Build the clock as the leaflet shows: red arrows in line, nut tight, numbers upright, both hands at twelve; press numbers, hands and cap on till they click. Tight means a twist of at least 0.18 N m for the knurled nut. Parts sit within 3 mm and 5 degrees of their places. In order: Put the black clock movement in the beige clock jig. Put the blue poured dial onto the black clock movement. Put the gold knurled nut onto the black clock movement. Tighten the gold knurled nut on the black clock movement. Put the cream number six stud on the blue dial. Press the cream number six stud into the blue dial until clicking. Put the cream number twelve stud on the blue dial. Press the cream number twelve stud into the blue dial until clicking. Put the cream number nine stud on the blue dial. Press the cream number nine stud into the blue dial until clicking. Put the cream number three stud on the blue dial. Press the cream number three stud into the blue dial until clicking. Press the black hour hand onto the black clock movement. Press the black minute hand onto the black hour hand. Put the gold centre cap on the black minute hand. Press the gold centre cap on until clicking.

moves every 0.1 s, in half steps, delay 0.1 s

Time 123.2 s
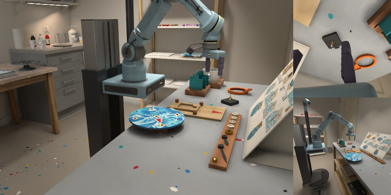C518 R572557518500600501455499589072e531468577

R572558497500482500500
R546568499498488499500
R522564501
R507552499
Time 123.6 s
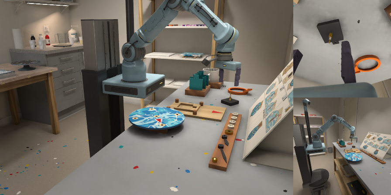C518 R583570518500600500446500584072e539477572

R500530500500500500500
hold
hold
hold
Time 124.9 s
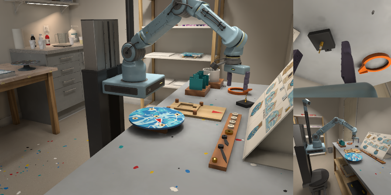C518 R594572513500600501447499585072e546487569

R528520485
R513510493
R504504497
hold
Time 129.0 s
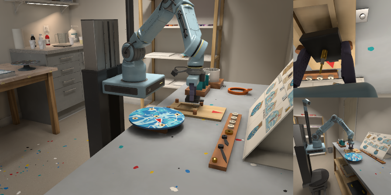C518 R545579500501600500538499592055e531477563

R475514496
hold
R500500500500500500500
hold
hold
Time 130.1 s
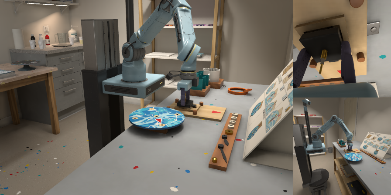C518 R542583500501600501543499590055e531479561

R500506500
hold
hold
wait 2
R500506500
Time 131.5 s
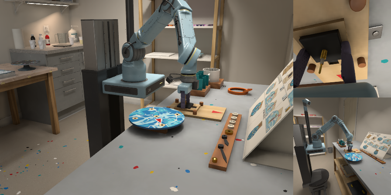C518 R542586500500600500543500591066e532481560

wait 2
R500500500
R503498504e505498507
R502490508e505492512
R503462506e496478520
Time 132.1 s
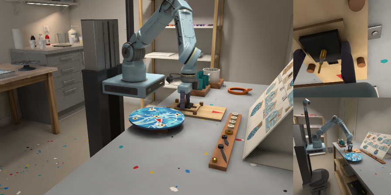C518 R542585501500600500542500591066e532480561

R497432501497498501500e487464529
R483422493486490506500e486456543
R468430488471482512460e490454553
R455458483462474516460e495462552
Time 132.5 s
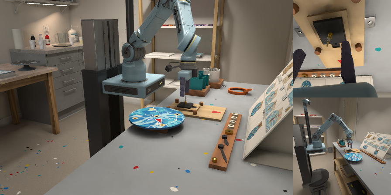C518 R539570499496599488535512593063e530471570

R448486479456470519460e503474542
R446498478453468520500e505482532
R448498479455468517500e498486521
R445498480458470511500
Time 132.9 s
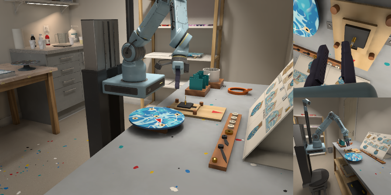C518 R527568495491588454510546588023e529466577

R445500480460472506500
R448498479463472501500
R451498481465472497500
R453496482465474493500
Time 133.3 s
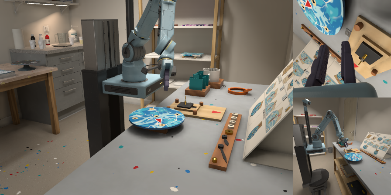C518 R515567490502572431492569572023e516463571

R455496483464476490500
R453496482465476488500e427512445
R452496484464474487500
R450498483464472487500
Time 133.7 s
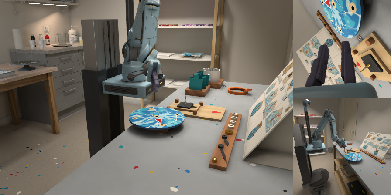C518 R505566486521550416487586549023e500465559

R452508484465472486500
R453518486466474487500
R460538490472480489500
R472562492480486491500
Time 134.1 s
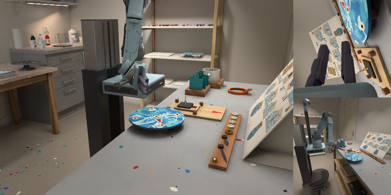C518 R495571484541526413489596524023e485477543

R487570495488492496500
R495564497
R500542500
R500518500
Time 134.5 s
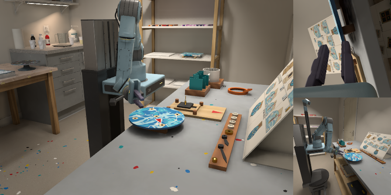C518 R493584483544521413490598519023e480492532

hold
hold
hold
R501500498
R507502483
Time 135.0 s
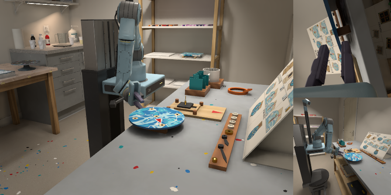C518 R493584483544521413490598519023e480492532

R515504467
R520506463
R517504468499500497500
R509496480494500494500
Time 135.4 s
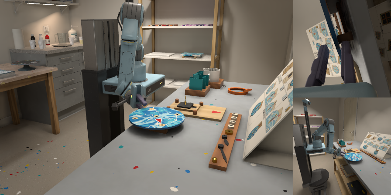C518 R497585476544521413491598519023e484494531

R501486494488500493500
R498480499483500493500
R500482500483500493500
R500488500
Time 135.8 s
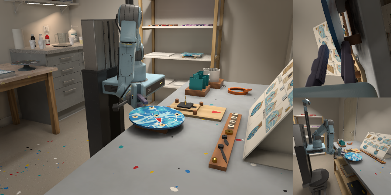C518 R497582475545509411496600508023e479496530

R502496501496500498500
hold
R498500499500500500478
R498500499
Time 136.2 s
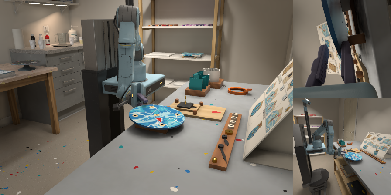C518 R497581475545507411497600507021e479496530

hold
hold
hold
hold
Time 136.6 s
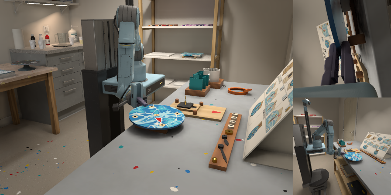C518 R497581475545507411497600507005e479496530

R500496500
R500478500496500498500
R501458503495498497500
R507456508495490497500
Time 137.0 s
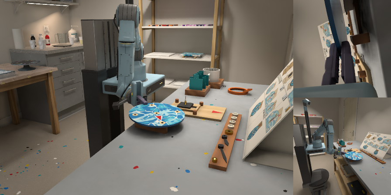C518 R497577475546506411497600505005e479493532

R514464512495482497500
R518480517496476498500
R523494521498472499500
R524500522498470499500
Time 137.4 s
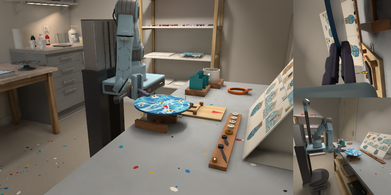C518 R501572479561504421498600503005e478490533

R524500522498470499500
R524500524501470498500
R524500524500470500500
R522500523498470499500
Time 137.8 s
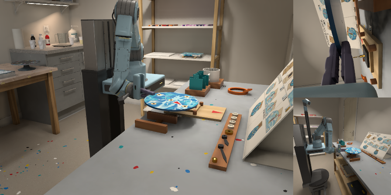C518 R507572484577503436497600502005e477491533

R524500524498470499500
R522500523500470500500
R524500524500470500500
R522500523501470498500
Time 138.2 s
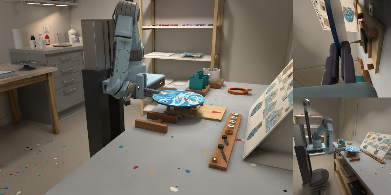C518 R512572489590504456497600501005e478492532

R521500525501470498500
R521500525498470499500
R520500522498472499500
R517500518500476500500
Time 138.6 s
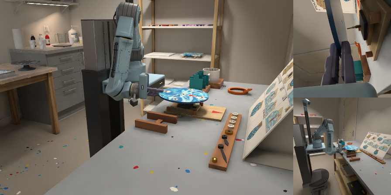C518 R516572494597503478497600501005e479494531

R510498515500484500500
R505498507501492498500
hold
hold
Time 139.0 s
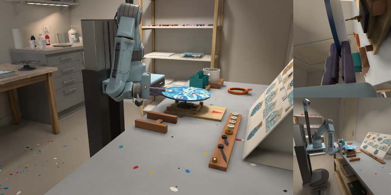C518 R518572496599503486497600501005e480494531

hold
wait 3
R500512500
R501524498
R501530498
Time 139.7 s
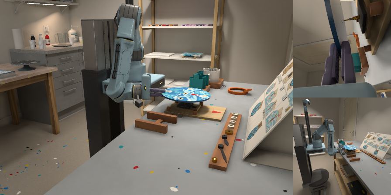C518 R518575496599503485497600501005e480497529

R502528501500502500500
R502522501
R500514500
R499506497
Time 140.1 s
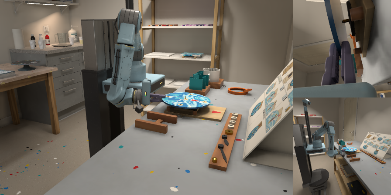C518 R518580496599503485497600501005e480501527

R497502496
R501502498
R504502502
R503500504
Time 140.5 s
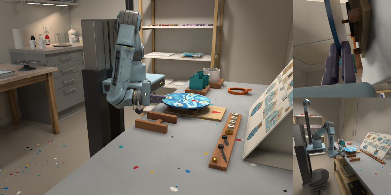C518 R518580496599503485498600501005e480501527

R499500506
R496500503
R496500500
R498500495
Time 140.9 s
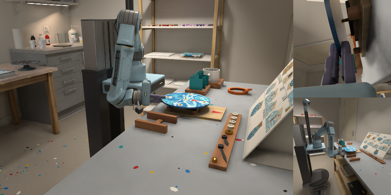C518 R518580496599503485497600501005e480501527

R499500493
R504500497
R504500500
R503500504
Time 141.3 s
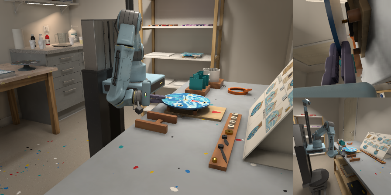C518 R518580496599504485496600501005e480501527

hold
R499500502
R498502499
hold
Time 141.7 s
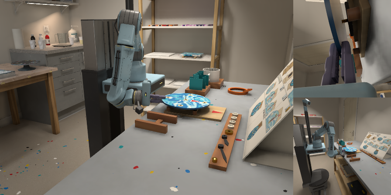C518 R518580496599504485496600501005e480501527

hold
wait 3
R500506500499500502500
R500510500501500503500
R500508500
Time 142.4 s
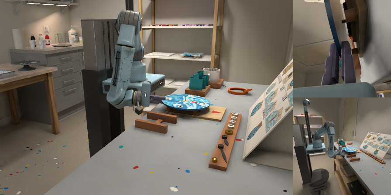C518 R518582496599505485495600501005e481502527

R500504500499500502512
hold
hold
hold
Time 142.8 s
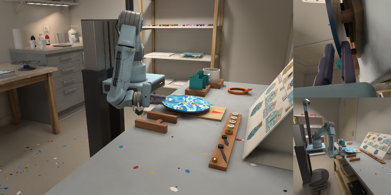C518 R518582496599506485494600501018e481502527

R500500500502500501500
R500506500502500508500
R500514500502498517500
R502516501503498520500
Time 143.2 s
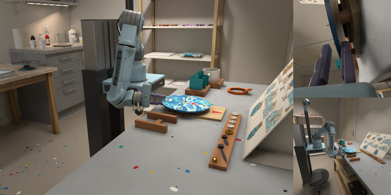C518 R518584496598513485488599502018e484501528

R496512500502500517500
R476502503502500510500
R458488507
R458462507
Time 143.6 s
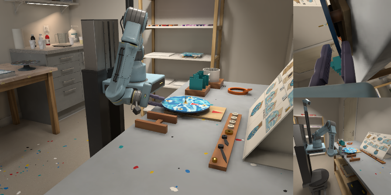C518 R513584497597521486480598503018e485499529

R472438506e490450527
R487414502
R497400501
R500402500
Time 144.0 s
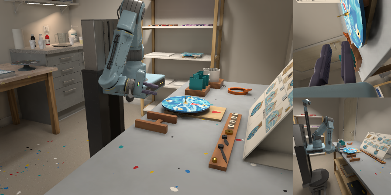C518 R509566497597521486480598503018e483484537

R500418500
R500448500
hold
R501500498500500500500
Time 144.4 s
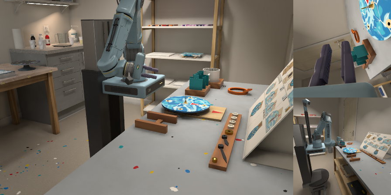C518 R509555497597521486480598503018e483476544

hold
B500499500
B500494500
B500486500
B500476500
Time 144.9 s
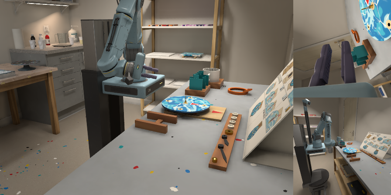C518 R509555496597521486480598503018e481476541

B500466500
B500457499
B500450499
B500444500
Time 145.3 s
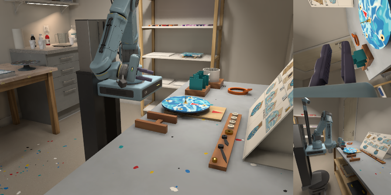C518 R501555481597521485480598503018e474476525

B500440500
B500437499
B500436499
B500436499
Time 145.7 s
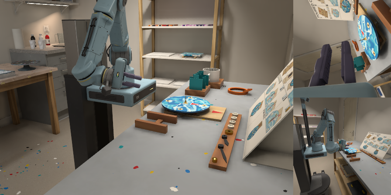C518 R490555457597521485480598503018e462476500

B501437500
B501441500
B500446500
B500453499
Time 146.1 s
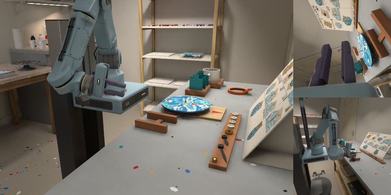C518 R478555432597521485480598503018e450476476

B500460499
B500469500
B500479500
B500488500
